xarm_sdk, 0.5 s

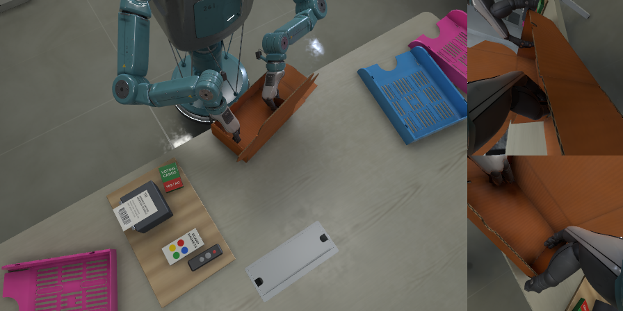R 525 -223 810, -24 -19 -95, 91 29 -29, 89, tips 17 -3 124, 21 99 126, 7 102 126. L 536 5 768, 41 21 -89, -53 85 -5, 0, tips 13 -39 124, 19 -50 124, 3 -52 125. Base. Camera 902 -425 1744, -28 18 -94, 55 84 0
right.set_servo_cartesian([524.6, -222.5, 810.1, -162.8, 5.8, 109.7])
right.set_gripper_position(785)
right.move_thumb(17.1, -3.1, 124.2)
right.move_index(21.3, 99.2, 125.6)
right.move_middle(6.9, 101.8, 125.6)
left.set_servo_cartesian([536.4, 4.6, 768.2, -176.9, 27.4, -146.8])
left.set_gripper_position(0)
left.move_thumb(12.8, -38.7, 124.0)
left.move_index(19.0, -49.7, 124.3)
left.move_middle(3.2, -51.8, 124.9)
base.move(0.0, 0.0, 0.0)

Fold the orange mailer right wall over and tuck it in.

right.set_servo_cartesian([532.8, -225.2, 830.4, -155.5, 3.7, 112.2])
right.set_gripper_position(779)
right.move_thumb(17.0, -3.7, 124.4)
right.move_index(21.2, 99.2, 125.6)
right.move_middle(3.1, 100.2, 125.7)
left.set_servo_cartesian([535.3, 7.8, 752.0, -178.7, 26.7, -147.7])
left.move_thumb(18.9, -69.0, 109.8)
left.move_index(19.8, -33.8, 116.1)
left.move_middle(4.6, -41.7, 119.5)
base.move(0.0, 0.1, 0.0)
